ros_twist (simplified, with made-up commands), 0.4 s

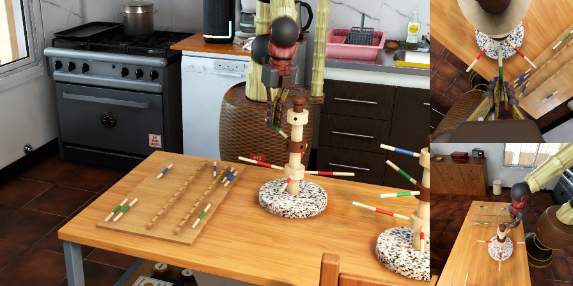R 511 91 218, -11 -9 -99, 62 -78 0, 8. Base. Camera 2093 287 795, -90 -21 -38, -23 97 0

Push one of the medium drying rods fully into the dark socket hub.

twist: {linear: {x: 0.028, y: 0.020, z: -0.005}, angular: {x: 0.00, y: 0.00, z: 0.00}}
gripper: {position: 0.000}
cmd_vel: {linear: {x: 0.000, y: 0.000}, angular: {z: 0.000}}
